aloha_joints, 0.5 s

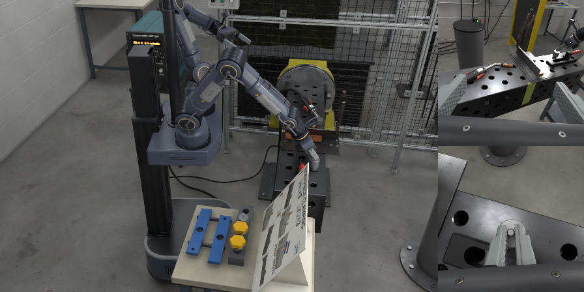R joints 6 31 -7 102 -2 14 151, 570 -276 184, 51 13 -85, 24 -97 0, 9. L joints 32 -24 -34 123 48 85 65, 263 338 426, 76 -57 -30, -58 -81 6, 110. Torso joints 520. Base. Camera 277 -1718 1177, -5 83 -55, 100 5 -2
[0.561, -0.421, -0.594, 2.143, 0.846, 1.481, 1.129, 1.00, 0.113, 0.546, -0.120, 1.783, -0.027, 0.245, 2.627, 0.08, 0.520, 0.000, 0.000, 0.000]

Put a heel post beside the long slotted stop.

[0.561, -0.421, -0.595, 2.143, 0.846, 1.481, 1.128, 1.00, 0.146, 0.592, -0.101, 1.790, -0.015, 0.189, 2.601, 0.00, 0.520, 0.000, 0.000, 0.000]
